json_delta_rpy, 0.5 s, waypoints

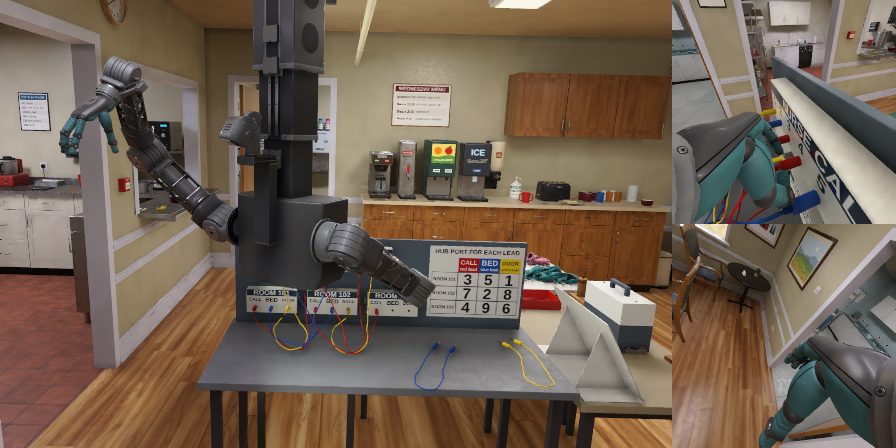R 470 -252 738, 0 0 -100, 100 0 0, 96, tips 15 -12 123, 21 106 124, 4 106 125, -13 107 122. L -354 -117 271, -43 -25 -87, -51 86 0, 15, tips 13 -26 106, 18 -67 108, 7 -45 64, -11 -42 57. Base. Camera 1198 952 812, -82 -53 -19, -55 84 3

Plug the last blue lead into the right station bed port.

{"right": {"position": {"x": 0.1, "y": 0.0, "z": 0.1}}, "left": {"position": {"x": 32.5, "y": 138.4, "z": 16.2}, "rotation": {"roll": -0.2, "pitch": -0.3, "yaw": -2.9}, "grip": 0.16, "thumb": {"thumb_x": 3.0, "thumb_y": 0.6, "thumb_z": 0.9}, "index": {"index_x": 0.0, "index_y": -1.6, "index_z": -0.3}, "middle": {"middle_x": 0.0, "middle_y": 0.9, "middle_z": 9.1}, "ring": {"ring_x": 1.0, "ring_y": 2.4, "ring_z": 8.9}}, "base": {"forward": -0.1, "left": -0.1, "turn_left": 0.0}}
